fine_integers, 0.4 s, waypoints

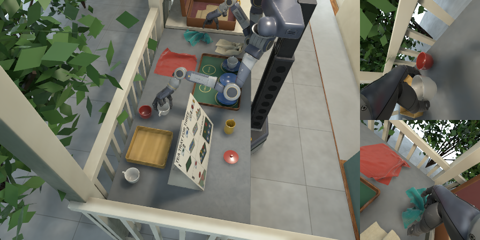R 362 -285 152, 0 0 -100, 100 -1 0, 62, tips 15 -6 124, 15 99 125, 6 44 74, -10 40 66, -21 39 60. L 567 446 82, -14 44 -88, -96 -29 1, 65, tips 15 -9 124, 24 -89 125, 6 -89 125, -10 -43 56, -22 -41 51. Base. Camera 323 1336 1270, 9 -56 -82, -99 -16 0
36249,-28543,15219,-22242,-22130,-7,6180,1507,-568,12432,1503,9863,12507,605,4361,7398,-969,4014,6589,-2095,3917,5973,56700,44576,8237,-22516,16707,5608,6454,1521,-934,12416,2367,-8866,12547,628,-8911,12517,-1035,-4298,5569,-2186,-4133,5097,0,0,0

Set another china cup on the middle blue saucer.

36245,-28581,15214,-22240,-22127,-23,6168,1512,-568,12434,1510,9802,12510,608,4363,7319,-974,4018,6503,-2152,3922,5899,53941,34764,11953,-17543,20995,4354,4978,1604,-2718,12222,2282,-7943,12555,634,-7994,12418,-1059,-4332,5547,-2143,-4128,5094,-18,7,1
